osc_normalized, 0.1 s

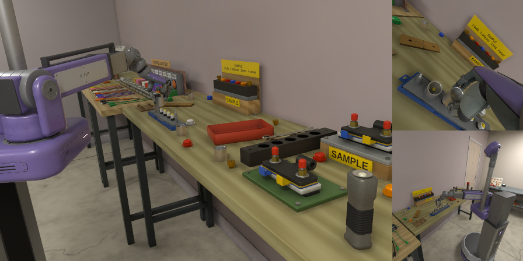R 339 605 97, 0 0 -100, 91 41 0, 32, tips 15 22 122, 24 68 123, 6 68 123, -8 28 65, -16 31 56. Base. Camera 540 -893 387, -3 96 -29, 100 1 -8

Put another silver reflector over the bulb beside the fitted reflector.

[0.008, 0.003, -0.018, 0.000, 0.000, 0.000, 0.64, 0.000, 0.000, 0.000, 0.000, 0.000, 0.000, 0.000, 0.000, 0.000, 0.000, 0.000, 0.000, 0.000, 0.000, 0.000, 0.000, 0.000, 0.000]
